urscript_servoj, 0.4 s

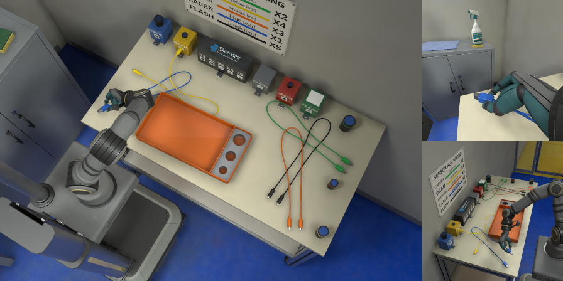R joints 62 28 60 125 34 55 -62, 338 126 89, -56 39 -73, 61 79 -5, 4, tips 13 27 104, 13 49 105, 5 38 53. Torso joints 534. Base. Camera -44 -604 1619, 28 20 -94, 50 -87 -3
servoj([1.0747, 0.4872, 1.0534, 2.1757, 0.5963, 0.9574, -1.0902])
rq_move(242)
set_thumb([0.013, 0.027, 0.104])
set_index([0.013, 0.049, 0.105])
set_middle([0.005, 0.038, 0.053])
set_torso([0.534])
set_base([0.000, 0.000, 0.0000])

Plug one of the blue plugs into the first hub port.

servoj([1.2212, 0.1325, 1.1407, 2.1975, 0.7924, 1.0606, -0.8373])
rq_move(255)
set_thumb([0.016, 0.049, 0.095])
set_index([0.017, 0.028, 0.095])
set_base([0.000, 0.000, -0.0002])
